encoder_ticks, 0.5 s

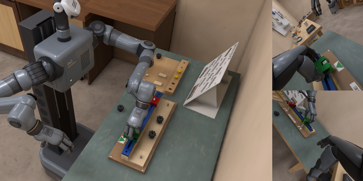R joints -48 63 68 139 103 -78 -9, 339 -421 182, 0 0 -100, 91 42 0, 96, tips 17 -13 122, 29 106 123, 6 107 125, -18 107 121. L joints 74 32 -61 96 85 -62 -11, 537 -131 104, 3 0 -100, -9 100 -1, 45, tips 17 -15 123, 26 -77 124, 6 -77 124, -14 -43 56. Torso joints 626. Camera 907 -858 1179, -32 64 -70, 86 50 6
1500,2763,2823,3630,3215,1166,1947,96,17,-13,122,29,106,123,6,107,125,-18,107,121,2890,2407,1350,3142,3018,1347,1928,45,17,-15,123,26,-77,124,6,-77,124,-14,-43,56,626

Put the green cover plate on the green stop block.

1499,2762,2822,3630,3214,1166,1946,96,17,-13,122,29,106,124,6,107,125,-18,107,121,2881,2412,1332,3147,3011,1375,1926,31,18,-28,121,26,-71,124,6,-69,122,-13,-42,56,627
